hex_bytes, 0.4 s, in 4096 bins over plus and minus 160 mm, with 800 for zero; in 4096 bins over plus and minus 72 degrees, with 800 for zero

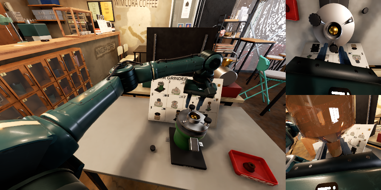R 479 216 161, -78 -1 63, 63 0 78, 42. L 230 311 359, 0 100 0, -93 0 36, 36. Base. Head 29 35. Camera 528, 0 57 82, 100 0 0

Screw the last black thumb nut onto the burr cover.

800800800800800800B5E8168107358008007F284A800800800800800
